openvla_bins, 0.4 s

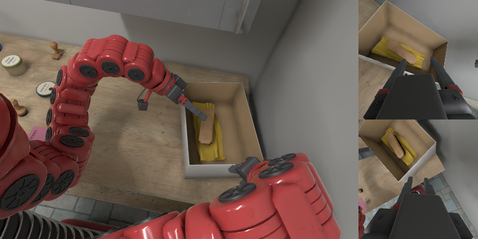R 144 136 519, -6 19 98, 64 76 -11, 30. L 53 -25 658, 64 47 61, 42 45 -79, 66. Camera 1599, 7 -55 -83

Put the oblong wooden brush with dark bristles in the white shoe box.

done
